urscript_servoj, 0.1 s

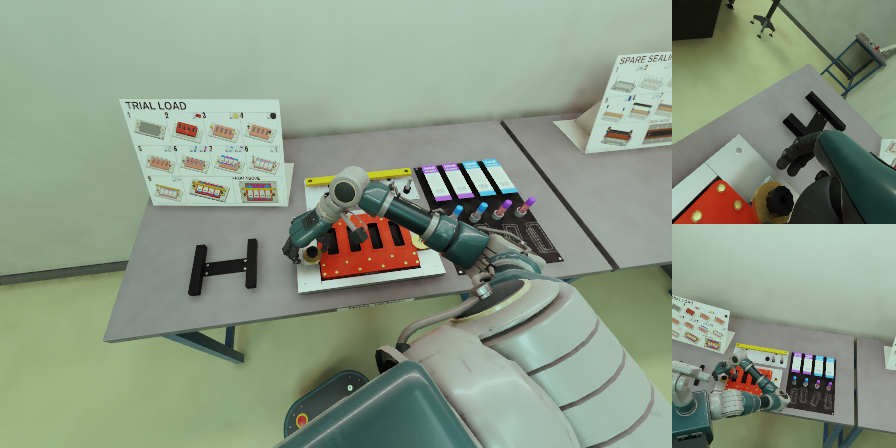R joints 14 45 -26 111 75 -74 -49, 417 -139 940, 0 0 -100, 18 98 0, 56, tips 15 12 125, 24 82 125, 7 83 125, -10 40 66, -21 39 59. Torso joints 830. Base. Head -30 56. Camera 114 -41 1539, 48 -27 -83, -50 -87 0
servoj([0.2433, 0.7901, -0.4461, 1.9293, 1.3025, -1.2940, -0.8493])
rq_move(106)
set_thumb([0.015, 0.012, 0.125])
set_index([0.024, 0.082, 0.125])
set_middle([0.007, 0.083, 0.125])
set_ring([-0.010, 0.040, 0.066])
set_little([-0.021, 0.039, 0.059])
set_torso([0.830])
set_base([0.000, 0.000, 0.0000])
set_head([-0.5214, 0.9789])

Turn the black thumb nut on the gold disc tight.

servoj([0.2634, 0.7466, -0.4885, 1.9523, 1.2446, -1.2964, -0.7898])
rq_move(107)
set_middle([0.007, 0.082, 0.125])
set_little([-0.021, 0.040, 0.059])
set_head([-0.5184, 0.9766])
